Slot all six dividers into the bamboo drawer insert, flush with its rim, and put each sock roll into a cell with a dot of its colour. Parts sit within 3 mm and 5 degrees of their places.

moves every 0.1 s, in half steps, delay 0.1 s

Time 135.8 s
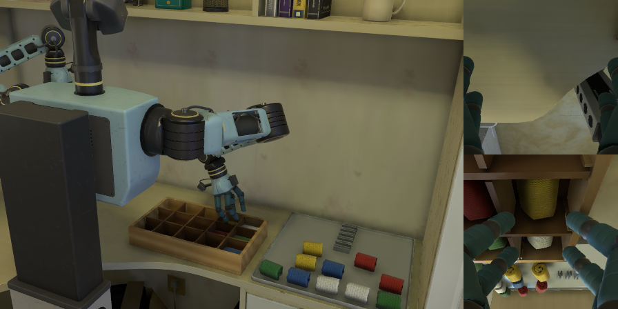C522 R507680575539591484538500592046t519469631i519531631m481530631r481469631e528590532 L367605599500600500592500461112t519566631i519434631m481434631r481566631e307582565

R571482417500496500500
R586496400500496500500
R591502394500496500500e564504378
R593506392498496500500e557516364
R593506392498496500500e546520353
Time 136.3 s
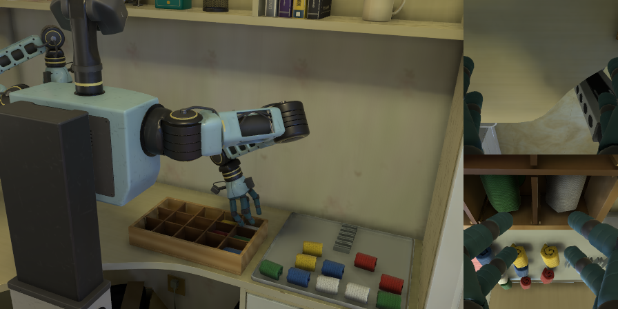C522 R522677558539591486536499593047t519469631i519531631m481531631r481469631e541587511 L367604599500600500592500461112t519566631i519434631m481434631r481566631e307582565

R593506392498496500500e532518348
R593504392500496498500
R595504392500496498500
R593506392500496498500
R591506392498496498500
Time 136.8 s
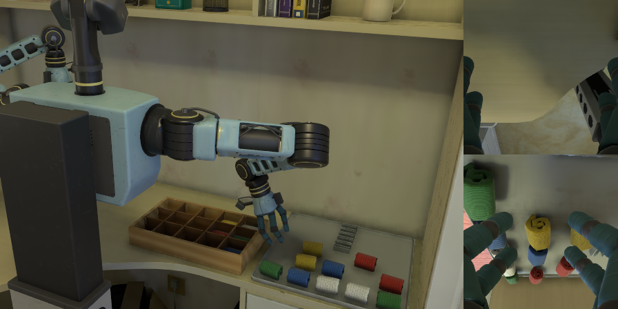C522 R542678536539591487532500595047t519469631i519531631m481531631r481469631e545590479 L367604598500600500592500461112t519566631i519434631m481434631r481566631e307582565

R591506392500496498500
R591506392500494498500
R588504398
R573502415
R554502436498498498500
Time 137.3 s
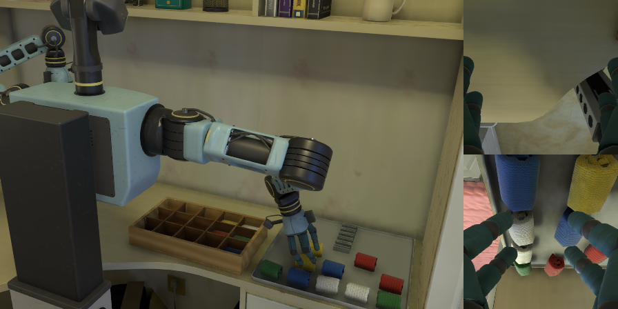C522 R561680514540591488529500596047t519469631i519531631m481531631r481469631e537589455 L367604598500600500592500461112t519566631i519434631m481434631r481566631e307582565

R532500462
hold
hold
hold
hold
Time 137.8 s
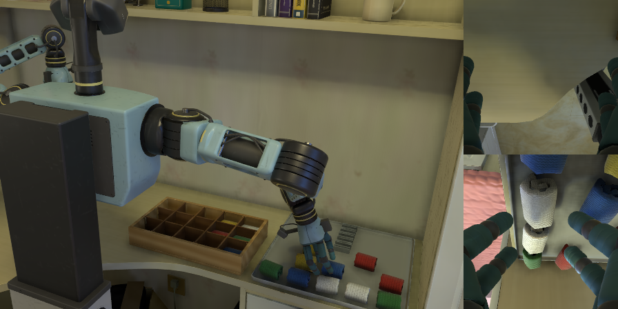C522 R567680508541591488528500596047t519469631i519531631m481531631r481469631e535588451 L367604598500600500592500461112t519566631i519434631m481434631r481566631e307582565

hold
hold
R496500500
hold
R496500500
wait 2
R512510495
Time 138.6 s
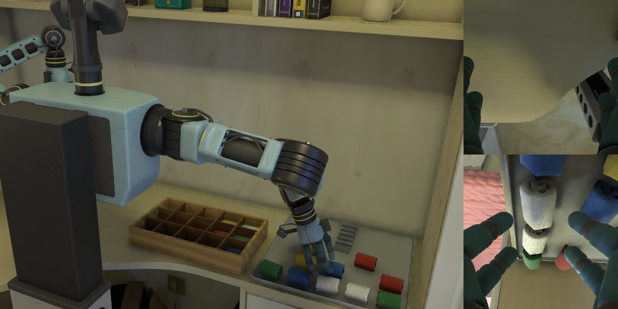C522 R566680508541591488529500596047t519469631i519531631m481531631r481469631e535588452 L367604599500600500592500461112t519566631i519434631m481434631r481566631e307582565

R524522492502502500500
R535534488
R537540488
R531540488500502500500
R520536493
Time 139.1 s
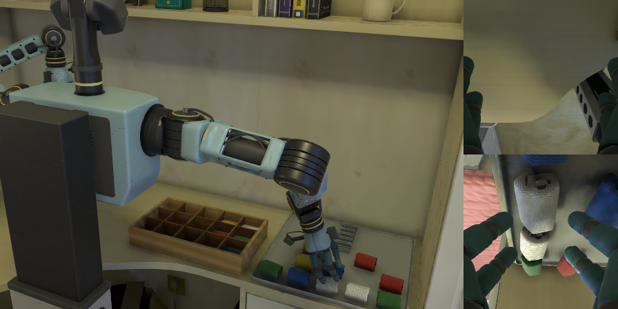C522 R573687507540591488530500596047t519469631i519531631m481531631r481469631e537589455 L367604598500600500592500461112t519566631i519434631m481434631r481566631e307582565

R508524495
hold
hold
Rt500505500i500495500m500494500r500505500
Rt500501500i500498500m500498500r500502500
